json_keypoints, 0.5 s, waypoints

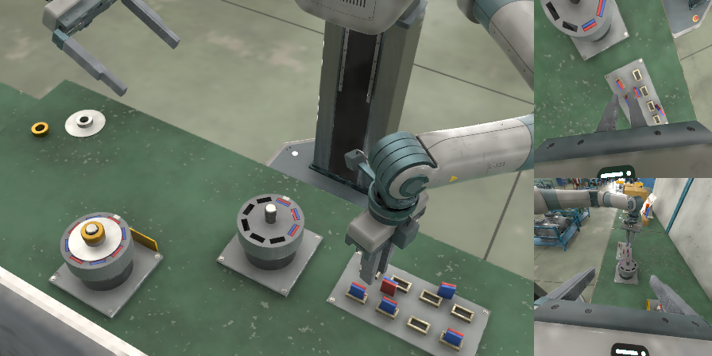R 627 -99 319, -4 86 -51, 100 1 -5, 128. L 647 366 104, 0 0 -100, -97 26 0, 21. Camera 1182 503 936, -55 -36 -75, -55 84 0
{"right": {"points": [632.3, -202.0, 380.8, 553.6, -100.1, 323.4, 701.3, -97.9, 315.4]}, "left": {"points": [647.3, 366.3, 223.8, 627.2, 371.1, 103.8, 666.8, 360.6, 103.8]}}

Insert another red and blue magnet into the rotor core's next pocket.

{"right": {"points": [632.2, -202.1, 380.6, 553.6, -100.1, 323.2, 701.3, -97.9, 315.3]}, "left": {"points": [646.2, 405.4, 194.4, 625.7, 404.3, 74.4, 666.7, 406.1, 74.4]}}
